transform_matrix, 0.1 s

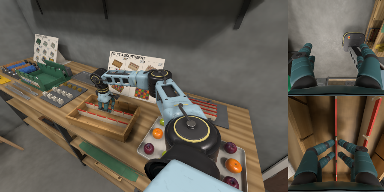R 528 -449 49, 0 -2 -100, -14 99 -2, 6, tips 19 -10 130, 19 12 130, -19 12 131, -19 -11 130. L 321 384 297, 0 0 -100, 0 -100 0, 112, tips 19 66 131, 19 -66 131, -19 -66 131, -19 66 131. Base. Head -62 38. Camera 93 -77 559, 37 -70 -61, -89 -46 0
right matrix: -0.990 -0.140 0.003 0.528 -0.140 0.990 -0.023 -0.449 0.001 -0.024 -1.000 0.049; gripper: 0.006; thumb: 0.019 -0.010 0.130; index: 0.019 0.012 0.130; middle: -0.019 0.012 0.131; ring: -0.019 -0.011 0.130
left matrix: 1.000 0.000 -0.002 0.321 0.000 -1.000 -0.002 0.384 -0.002 0.002 -1.000 0.297; gripper: 0.112; thumb: 0.019 0.066 0.131; index: 0.019 -0.066 0.131; middle: -0.019 -0.066 0.131; ring: -0.019 0.066 0.131
base: 0.000 0.000 0.000
head: -1.089 0.660

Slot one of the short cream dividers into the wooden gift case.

right matrix: -0.990 -0.140 0.003 0.528 -0.140 0.990 -0.024 -0.449 0.000 -0.024 -1.000 0.050; gripper: 0.011; thumb: 0.019 -0.013 0.131; index: 0.019 0.014 0.131; middle: -0.019 0.014 0.131; ring: -0.019 -0.014 0.131
left matrix: 1.000 0.000 0.000 0.321 0.000 -1.000 -0.002 0.384 0.000 0.002 -1.000 0.297
head: -1.086 0.660
